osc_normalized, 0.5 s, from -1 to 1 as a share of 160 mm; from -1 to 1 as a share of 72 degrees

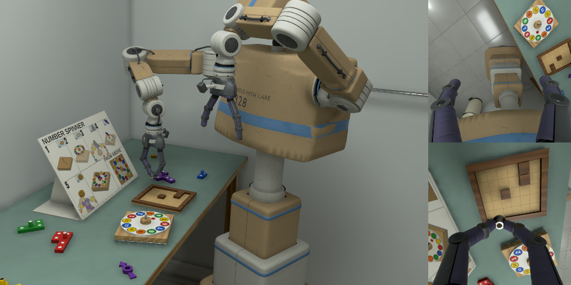R 268 -313 118, 0 1 -100, -29 96 0, 8, tips 0 -13 145, 0 12 146. L 281 42 372, 0 0 -100, 0 -100 0, 126, tips 0 75 146, 0 -74 147. Base. Camera 1119 931 723, -64 -70 -31, -75 66 5

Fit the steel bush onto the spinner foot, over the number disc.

[-0.005, -0.005, 0.000, 0.000, 0.000, 0.000, 1.00, 0.000, 0.000, 0.000, 0.000, 0.000, 0.000, -0.006, -0.005, 0.002, 0.000, 0.000, 0.000, -1.00, 0.000, 0.000, 0.000, 0.000, 0.000, 0.000, 0.061, 0.049, 0.051]
